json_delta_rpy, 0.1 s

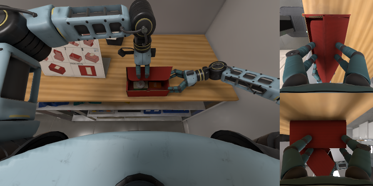R 411 -174 909, 0 89 -46, -100 0 -1, 74, tips 19 -44 131, 19 46 131, -19 45 131, -19 -45 131. L 420 -17 1006, 8 -4 -100, 100 0 8, 48, tips 18 30 131, 19 -34 131, -19 -32 131, -19 30 131. Base. Head 0 63. Camera 114 -1 1359, 46 0 -89, -1 -100 0

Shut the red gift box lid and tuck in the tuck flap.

{"right": {"middle": {"middle_x": 0.0, "middle_y": 0.8, "middle_z": 1.0}}, "left": {"position": {"x": -6.3, "y": -0.1, "z": -9.7}, "rotation": {"roll": 0.1, "pitch": -5.4, "yaw": 0.0}, "grip": 0.42, "ring": {"ring_x": 0.0, "ring_y": 1.4, "ring_z": 0.0}}}
